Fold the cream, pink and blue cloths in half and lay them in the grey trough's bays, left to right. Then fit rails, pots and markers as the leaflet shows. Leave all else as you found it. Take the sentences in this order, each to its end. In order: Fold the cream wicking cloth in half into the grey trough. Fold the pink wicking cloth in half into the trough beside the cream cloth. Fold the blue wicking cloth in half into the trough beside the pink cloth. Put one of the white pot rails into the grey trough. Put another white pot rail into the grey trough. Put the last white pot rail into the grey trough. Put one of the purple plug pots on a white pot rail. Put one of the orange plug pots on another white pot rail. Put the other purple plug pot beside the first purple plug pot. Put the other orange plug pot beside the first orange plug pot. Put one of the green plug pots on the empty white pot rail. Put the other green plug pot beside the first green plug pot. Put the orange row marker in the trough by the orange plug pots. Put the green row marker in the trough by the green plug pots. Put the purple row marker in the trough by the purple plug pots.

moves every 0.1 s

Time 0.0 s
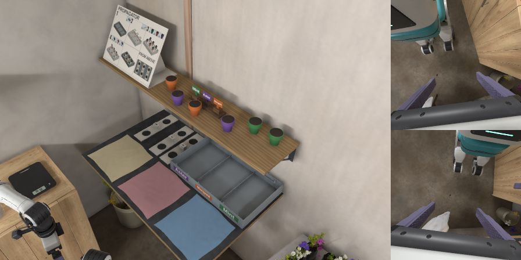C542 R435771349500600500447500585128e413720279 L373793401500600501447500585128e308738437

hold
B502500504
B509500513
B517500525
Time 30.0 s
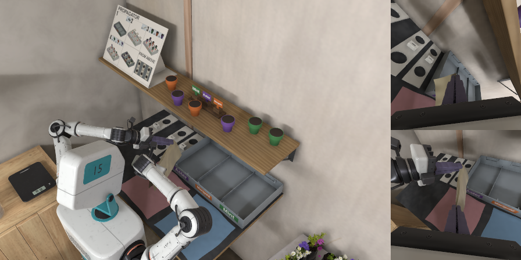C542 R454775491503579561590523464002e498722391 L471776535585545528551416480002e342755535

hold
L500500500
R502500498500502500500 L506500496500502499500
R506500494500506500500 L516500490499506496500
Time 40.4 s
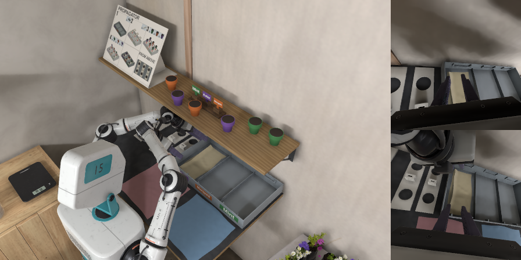C542 R478791528549584522567480428033e478742446 L510795561567573511561454435033e393762536

L495504497
L493509494
L491508491
L489503489e485495503
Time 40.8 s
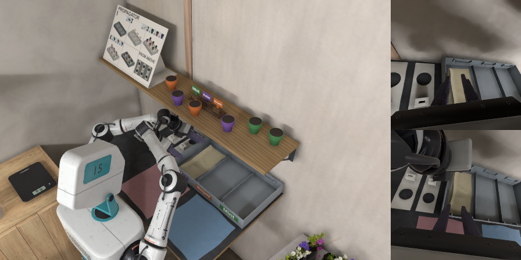C542 R477791527549584522567479428033e478742446 L507798558568573512560454435033e389763538

L491501493
hold
hold
hold
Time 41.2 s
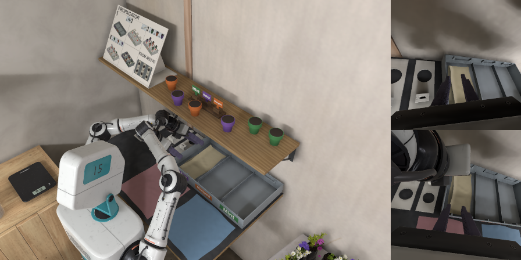C542 R477791527549584522567480428033e478743446 L505798557568573512560454435033e386761539

R493499488502498501504 L491498491501499500503
R486498477503496502508 L481496482501497499500
R484497472504496503500 L477494478501497499500
R483499472504497503504 L477496479501497499500
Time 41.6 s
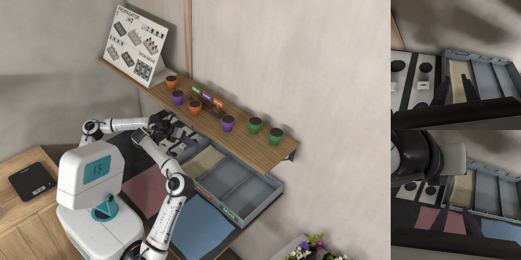C542 R472790518546584529571485431046e485738439 L497796549568571516562455436036e378759539

R484500473504496504500 L477498480501497499500
R485499473504495504500 L477496480501496500505
R490500476502491503500 L476496486501492503500
R495501480501487502503 L476498493501489505503
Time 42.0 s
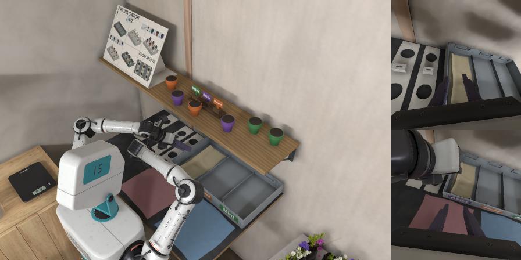C542 R467790507538584538579492439048e494736430 L487795542565572524569457442044e370755539

R497502482501485502500 L475498496500487506500
R496503483500484502500 L474497496500486507504
R497503482500484502500 L473497496501486507500
R497502482501485502504 L473497496501486507503e499482490
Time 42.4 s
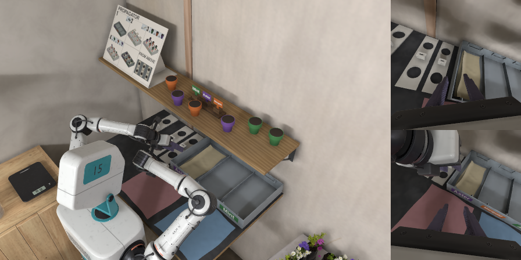C542 R465791499525584548591495460053e505738420 L475794541552577537583464457051e368748536

R497502482501485503500 L474497495500487507500e500482490
R497503481501484502500 L474497494500487506503
R497502481501484502500 L473498495501486506500
R496503483500484502500 L473498495501486507500
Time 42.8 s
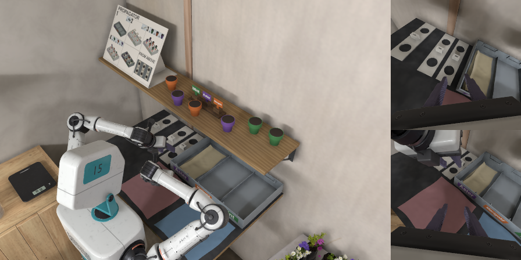C542 R464792491510584554599499483052e515744410 L463792538537580547593472476054e368742532

R497505489500485501500 L478501493500486506500
R499507495500486501503 L482506492499485505500
R500508497500486501500 L483509491499484505500
R500508497500486500504 L483509490499484505503
